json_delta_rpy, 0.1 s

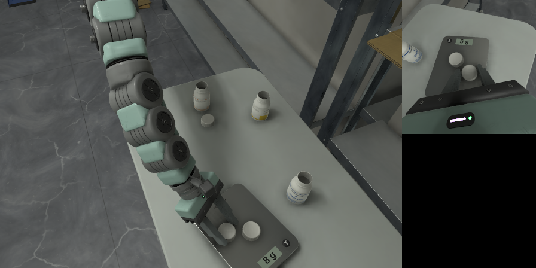R 555 -622 41, 51 -34 -79, -55 -83 0, 47. Base. Camera 479 -906 759, 3 63 -78, 100 -6 0

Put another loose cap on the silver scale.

{"arm": {"grip": 0.50}}
